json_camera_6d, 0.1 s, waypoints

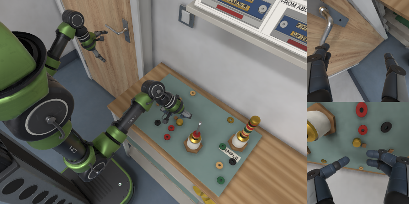R 110 59 986, 22 37 90, -89 -31 34, 36, tips 0 -27 129, 12 26 131, -12 26 131. L -268 -300 1142, 38 -3 92, -2 100 4, 126, tips 0 75 145, 12 -74 147, -12 -74 147. Base. Camera 1775, -2 -56 -83
{"right": {"position": [0.110, 0.059, 0.986], "rotation": [-0.412, 0.873, -0.262, -0.885, -0.315, 0.342], "gripper": 0.036, "thumb": [0.000, -0.027, 0.129], "index": [0.012, 0.026, 0.131], "middle": [-0.012, 0.026, 0.131]}, "left": {"position": [-0.268, -0.300, 1.142], "rotation": [0.924, 0.036, -0.381, -0.022, 0.999, 0.041], "gripper": 0.126, "thumb": [0.000, 0.075, 0.145], "index": [0.012, -0.074, 0.147], "middle": [-0.012, -0.074, 0.147]}, "base": [0.000, 0.000, 0.000]}

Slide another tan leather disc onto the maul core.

{"right": {"position": [0.117, 0.028, 1.018], "rotation": [-0.411, 0.873, -0.264, -0.888, -0.316, 0.335], "gripper": 0.037, "thumb": [0.000, -0.027, 0.129], "index": [0.012, 0.026, 0.131], "middle": [-0.012, 0.026, 0.131]}, "left": {"position": [-0.269, -0.300, 1.141], "rotation": [0.923, 0.034, -0.384, -0.023, 0.999, 0.033], "gripper": 0.126, "thumb": [0.000, 0.075, 0.145], "index": [0.012, -0.074, 0.147], "middle": [-0.012, -0.074, 0.147]}, "base": [0.001, 0.001, -0.001]}
